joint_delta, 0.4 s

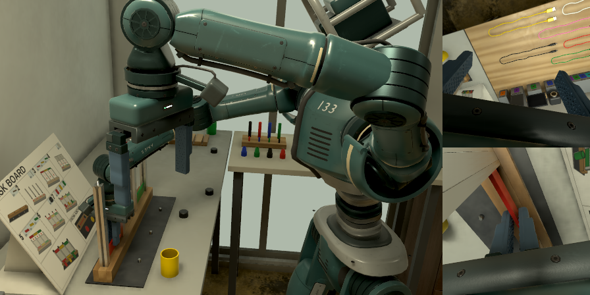R joints 76 18 -97 53 -94 72 -25, 586 -157 70, 0 0 -100, 87 -49 0, 9. L joints 142 41 -133 68 -54 101 151, 496 354 490, 0 0 -100, 70 71 0, 110. Torso joints 489. Base. Camera 524 921 763, -19 -91 -37, -98 19 3

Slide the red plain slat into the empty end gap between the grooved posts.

R500500500501500500505499 B500500500
